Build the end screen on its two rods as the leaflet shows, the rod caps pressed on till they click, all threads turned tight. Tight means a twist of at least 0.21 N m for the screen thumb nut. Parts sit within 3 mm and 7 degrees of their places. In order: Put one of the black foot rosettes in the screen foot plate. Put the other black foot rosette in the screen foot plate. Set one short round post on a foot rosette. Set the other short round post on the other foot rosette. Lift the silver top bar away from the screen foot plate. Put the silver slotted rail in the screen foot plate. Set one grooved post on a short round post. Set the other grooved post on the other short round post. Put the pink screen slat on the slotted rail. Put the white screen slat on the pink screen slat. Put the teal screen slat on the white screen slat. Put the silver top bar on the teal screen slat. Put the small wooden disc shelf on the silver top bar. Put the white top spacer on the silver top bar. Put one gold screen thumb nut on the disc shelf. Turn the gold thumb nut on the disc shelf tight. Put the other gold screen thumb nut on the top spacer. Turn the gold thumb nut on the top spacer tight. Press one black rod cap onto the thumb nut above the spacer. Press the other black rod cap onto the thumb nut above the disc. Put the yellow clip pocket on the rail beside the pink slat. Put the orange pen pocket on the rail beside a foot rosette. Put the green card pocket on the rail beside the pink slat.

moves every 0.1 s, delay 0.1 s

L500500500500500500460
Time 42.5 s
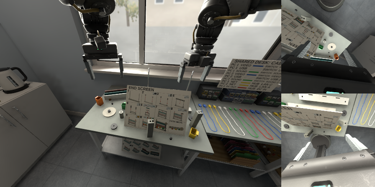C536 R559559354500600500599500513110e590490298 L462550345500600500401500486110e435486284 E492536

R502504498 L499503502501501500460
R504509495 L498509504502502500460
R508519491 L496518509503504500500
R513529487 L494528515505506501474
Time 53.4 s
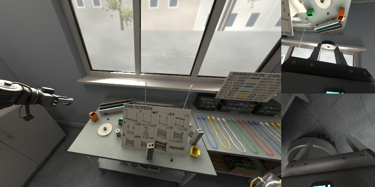C536 R595754246500600500580500440110e623629266 L399588353534568566411500546043e344536254 E492536

B550499487
B540500490
B528500493
B513500496
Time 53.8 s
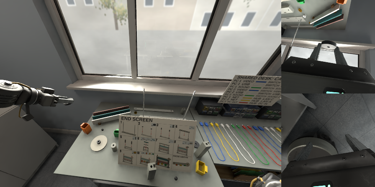C536 R595754245500600499580499440110e623629265 L399588353534568565411500546043e344536253 E492536

B503500494
B499500486
B499500472
B500500459
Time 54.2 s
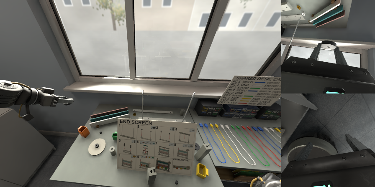C536 R595754247500600500580500440110e623629267 L399588353534567566411500546043e344537254 E492536

L502501503 B501500449
B500500441
R500500499 L501499500 B500500434
L501499499 B500500427
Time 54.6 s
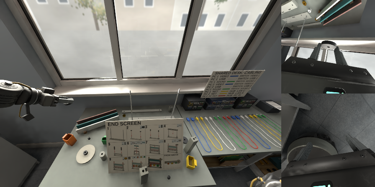C536 R595754246500600499580499440110e623629266 L399588353534568565411500546043e344536254 E492536

R500500499 B500500423
B500500422
B500500424
B500500428
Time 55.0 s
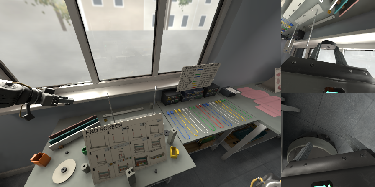C536 R595754246500600499580499440110e624629262 L399588353534568565411500546043e345536258 E492536

B500500434
B500500442
B500500451
B500500463
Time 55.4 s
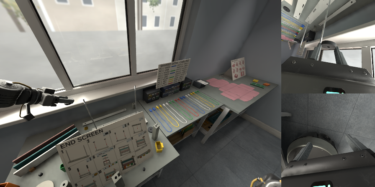C536 R595754246500600500580500440110e623629266 L399588353534568566411500545043e344536254 E492536

L499499499 B500500475
R500500501 L498500499 B500500488
L497500498
hold
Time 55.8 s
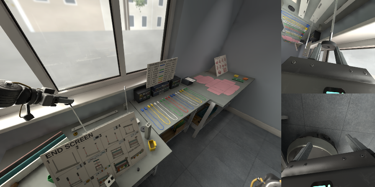C536 R595754246500600500580500440110e623629266 L399588353534568566411500545043e344536254 E492536

hold
hold
hold
L500503500
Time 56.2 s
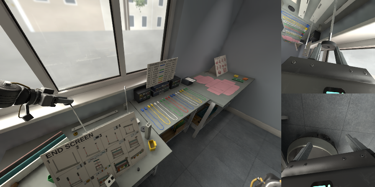C536 R595754246500600500580500440110e623629266 L398588353534568566411500545043e344537254 E492536

L500506500
L500507500
L500506500
L500507500
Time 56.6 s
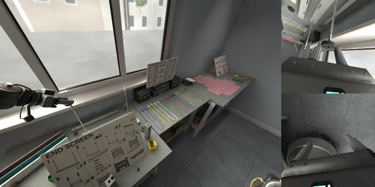C536 R595754246500600500580500440110e623629266 L398590353534568566411500546043e344538254 E492536

L500508499
L500511499
L500513499
L499513499
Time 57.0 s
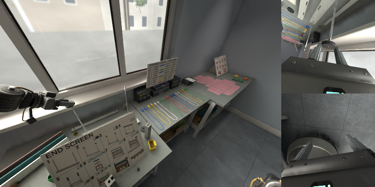C536 R595754246500600500580500440110e623629266 L398593353534567566411500546043e343539254 E492536

L499510499
L499509499
L499506499
L500503500
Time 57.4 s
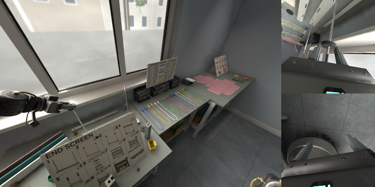C536 R595754246500600500580500440110e623629266 L398598353534568566411500546043e343542255 E492536

hold
hold
hold
L500506500499500501500
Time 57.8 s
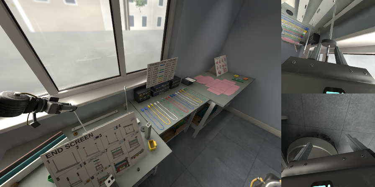C536 R595754246500600500580500440110e623629266 L398599353534568566411500546043e343542255 E492536

L500512500498500501500
L500518500497500501500
L500521500498500501500
L500529500499500501500
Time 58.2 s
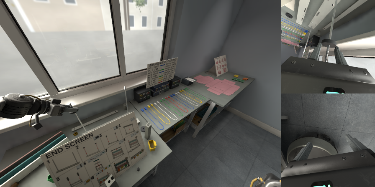C536 R595754246500600500580500440110e623629266 L398606353533570563411500545043e343544257 E492536

L500536500
L500541500
L500544499500500500500
L500545499
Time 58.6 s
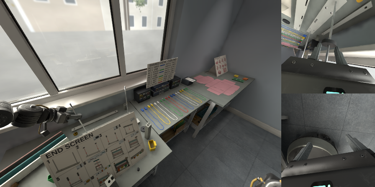C536 R595754246500600500580500440110e623629266 L398621353532571563411500546043e343549260 E492536

L500545499
L499545500
L500544500
L500544500
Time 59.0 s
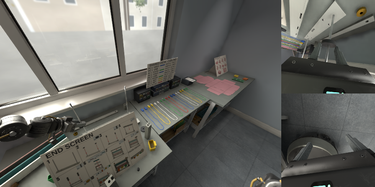C536 R595754246500600500580500440110e623629266 L398640353532571563411500546043e344559263 E492536

L500545499
L500542499
L500538499
L499528500
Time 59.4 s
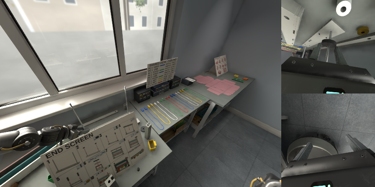C536 R595754246500600500580499440110e623629266 L398660353532571563411500546043e347572268 E492536

L500520500
L500512500
L500508500
L500504499
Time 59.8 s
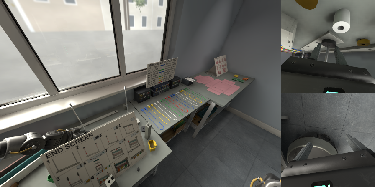C536 R595754246500600500580500440110e623629266 L398667353532571563411500546043e348576270 E492536

hold
L500500500
hold
L500500500500500500515
hold
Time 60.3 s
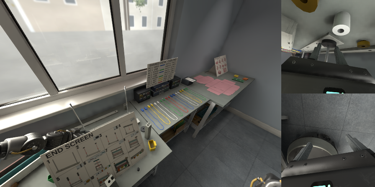C536 R595754246500600500580500440110e623629266 L398667353532571563411500546043e348576270 E492536

hold
hold
hold
L499496497
L497493494
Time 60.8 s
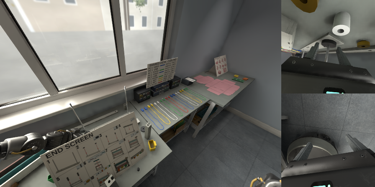C536 R595754246500600500580500440110e623629266 L398667353532571563411500546058e348576270 E492536

L496491492
L496492493
L498495496
hold
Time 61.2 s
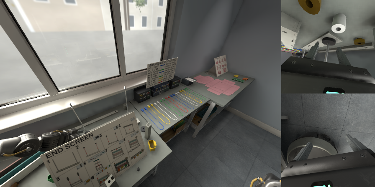C536 R595754246500600500580500440110e623629266 L397664350532571563411500545058e346574267 E492536

L500500500
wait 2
R500497500 L500497500
R500493500e500493500 L500493500e500492501
R500487500e499487500 L500487500e501485501
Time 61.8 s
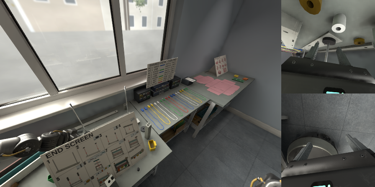C536 R595753246500600500580499440110e623628266 L397663350532571563411500546058e346573266 E492536

R500482500e498482500 L500482500e501481501
R500478500e500478500 L500478499e500478500
R500474500e503475500 L500474500e499476499
R500473500e504475500 L500473500e499476498
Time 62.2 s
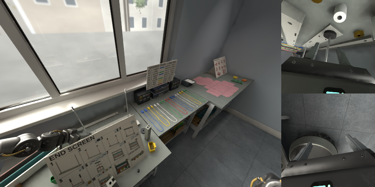C536 R595754246500600500580500440110e623629266 L397663350532571563411500546058e346574266 E492536

R500476500e502477500 L500475500e499477499
R500479500e500479500 L500479499e500479500
R500479499e500479500 L500479500e500479500
R500480500e499480500 L500480500e500480501
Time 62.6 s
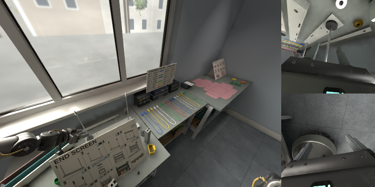C536 R595752246500600500580500440110e624628266 L397661350532571563411500545058e345573266 E492536

R500479500e500479500 L500479500e500479500
R500480500e499479500 L500480500e500479501
R500480500e499479500 L500479500e500479500
R499478500e500479500 L500479500e500479500
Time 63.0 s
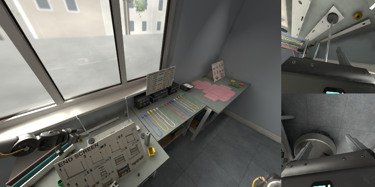C536 R595752246500600500580500440110e624628266 L397662350532571563411500545058e345573266 E492536

R500479500e500479500 L500479500e500479500
R500480500e500480500 L500480500e500480500
R500479500e500479500 L501479500e500480500
R500479500e500479500 L500480500e500479500
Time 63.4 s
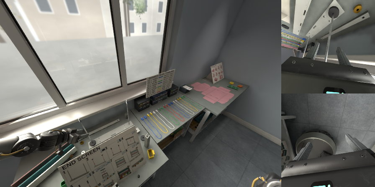C536 R595752246500600500580500440110e624628266 L397662350532571563411500546058e346573266 E492536

R500479500e500479500 L500479500e500478500
R500480500e500480500 L500479500e500479500
R500480500e500480500 L500480500e500480500
R500480500e500480500 L500480500e500480500
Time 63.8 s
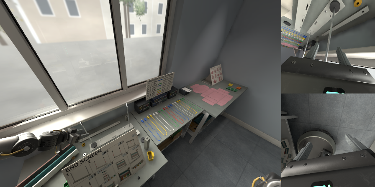C536 R595752246500600500580500440110e624628266 L397662350532571563411500546058e346573266 E492536

R500481500e499480500 L500481500e500480500
R500484500e497482499 L500483500e501481501
R500489499e495487499 L500489500e501486502
R500494499e497493500 L500494500e501492501
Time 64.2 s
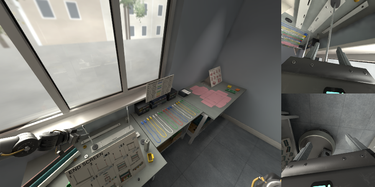C536 R595753246500600500580500440110e623628266 L397662350532571563411500546058e346573266 E492536

hold
hold
L500499500
hold
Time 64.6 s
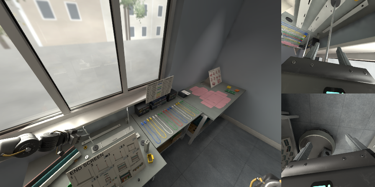C536 R595754246500600500580500440110e623629266 L397664350532571563411500546058e346574266 E492536

hold
L501498500500502500500
L501496501499504501500
L503493503498507501500
L505490505497511502500
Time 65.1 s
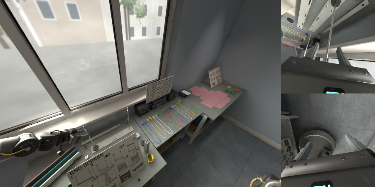C536 R595754246500600500580500440110e623629266 L397662350534571561413500549058e346572267 E492536

L506488506496515503500
L507487506495517503500
L507486506495518504500
L507486506496518504500
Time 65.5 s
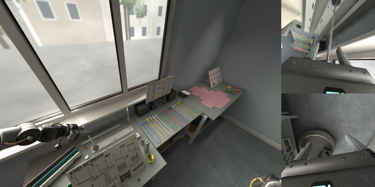C536 R595754246500600500580500440110e623629266 L399658352542575550423500564058e348568271 E492536

L506488505496518504500
R500499500 L506488505496519505500e514488520
L505488505496518505500
L506488505497518505500
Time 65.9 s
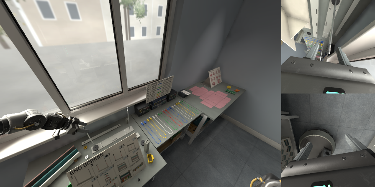C536 R595754246500600500580500440110e623629266 L402653354549581533444500583058e352562279 E492536

L506489505497518506500
L506489505498519506500e519489523
L505490505498519506500e521491523
R500500500 L506490504498518506500e521490522
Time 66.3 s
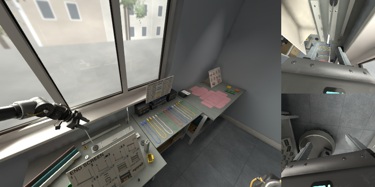C536 R595754246500600500580500440110e623629266 L404648356549586517468500595058e360557289 E492536

L506491504499518506500e522490521
L507492504499518506500e523490521
L508492505499518506500e526491522
L510493505500518506500e528492521
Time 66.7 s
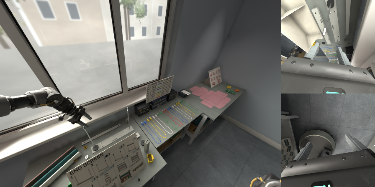C536 R595754246500600500580500440110e623629266 L407644358544590503494500600058e369553298 E492536

L511497504501518506500e525494518
L511500502501518506500e526497517
L511503501501519506500e524500516
L511505500501519506500e521502514
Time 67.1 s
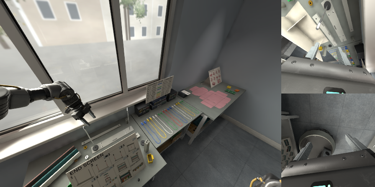C536 R595754246500600500580500440110e622629266 L412643360534594491525500597058e383551307 E492536

L510508499502518506500e518502511
L509509498503518506500e517502509
L508510497503518505500e513504507
L508511497503518505500e514504507
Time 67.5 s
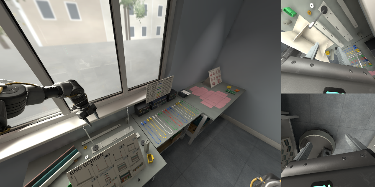C536 R595754246500600500580500440110e623629266 L415646359524596487547500588058e388551310 E492536

L508511496503518505500e512502506
L508511497504519505500e510503505
L507512497504519504500e505507503
L507512497504518504500e505504503
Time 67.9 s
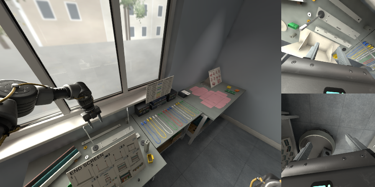C536 R595754246500600500580500440110e622629266 L419651358514598487569500572058e393553313 E492536

L507513496504518504500e506503503
L508512497505518503500e503504502
L508514496505518503500e500508501
L508513496506518503500
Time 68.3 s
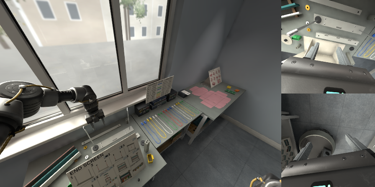C536 R595754246500600500580500440110e622629266 L422656357505599490586500551058e396556314 E492536

L508514496505517502500
L508512497505516501500
L506510497504512501500
L504507498503508501500
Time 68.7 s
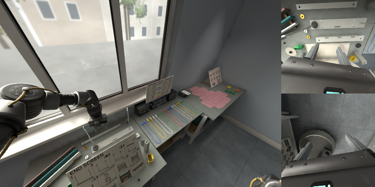C536 R595754246500600500580500440110e623629266 L426662355501600497596500528058e396557314 E492536

L503504499501505500500
hold
L500500500500500500500
hold
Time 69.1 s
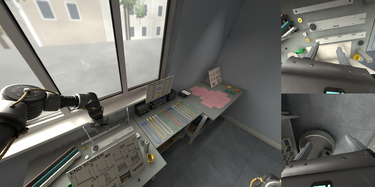C536 R595754246500600500580500440110e623629266 L427664354500600500598500520058e396558314 E492536

hold
B500500497
B500500488
B500500476
B500500464
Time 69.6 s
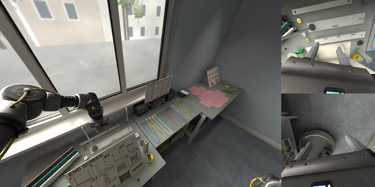C536 R595754246500600500580499440110e623629267 L427664354500600500598500520058e396558314 E492536

L502499501 B500500454
R501500499 B500500445
L502500500 B500500438
R500500499 L501500500 B500500430
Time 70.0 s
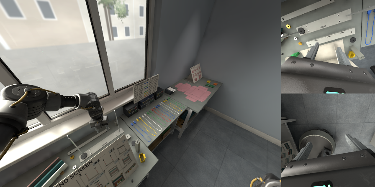C536 R595754246500600499580499440110e621629269 L427664355500600500598500520058e394558312 E492536

B500500426
B500500422
B500500422
R500500499 B500500421
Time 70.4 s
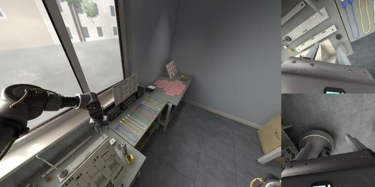C536 R595754246500600499580499440110e621629270 L427664355500600500598500520058e394558311 E492536

B500500424
B500500427
B500500434
B500500442
